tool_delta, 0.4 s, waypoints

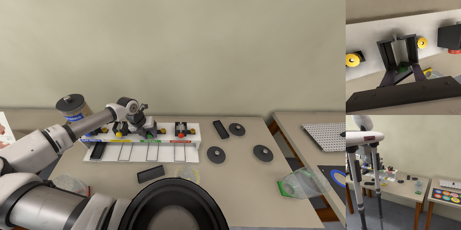R -114 573 362, 27 96 0, 96 -27 3, 40. Base. Head 1 49. Camera 732, 0 75 66, 100 0 0

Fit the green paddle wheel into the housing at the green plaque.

R500517436 B500500500
